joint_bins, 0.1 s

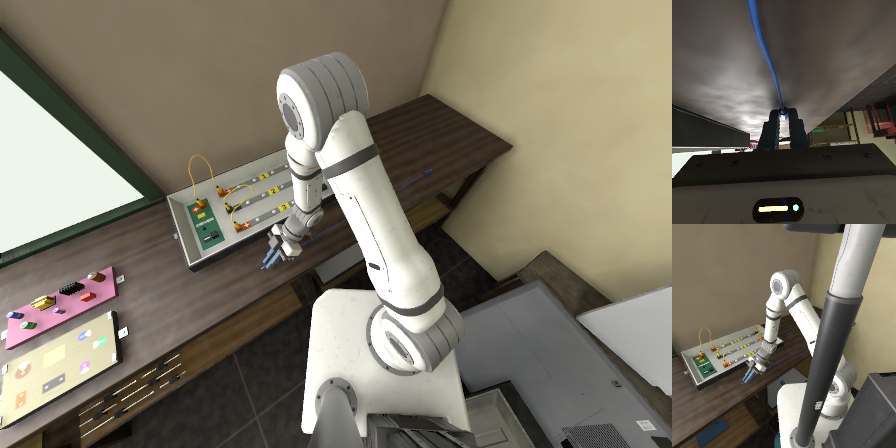R joints -40 40 130 83 48 14, 260 380 11, -45 59 -67, -80 -60 1, 11. Torso joints 474. Camera -7 153 686, 53 2 -85, 4 -100 0

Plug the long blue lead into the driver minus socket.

126 122 128 123 125 134 1 128
